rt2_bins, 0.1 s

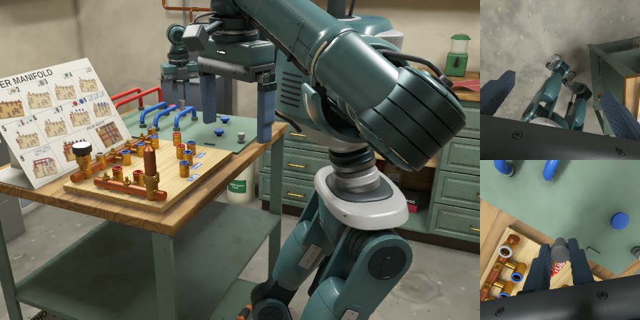R 354 -518 999, -1 0 -100, -96 -27 1, 22. L 270 309 1186, 0 1 -100, 58 -82 0, 110. Base. Camera 340 953 1399, -11 -92 -39, -99 12 0

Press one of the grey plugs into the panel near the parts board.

0 144 136 125 128 128 128 227 128 128 128 128 128 128 0 128 128 128
